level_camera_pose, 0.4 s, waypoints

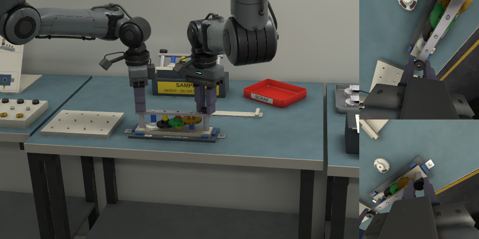R 45 608 1501, 0 100 0, 79 0 -62, 23. L -135 608 1541, 0 100 0, 9 0 -100, 24. Base. Camera 693, -2 39 92, 100 4 0
R511652625500600500579500438023 L466652635500600500509500400024 B500500500

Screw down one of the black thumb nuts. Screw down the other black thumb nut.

R511652625500600500497500400014 L466652635500600500425500433014
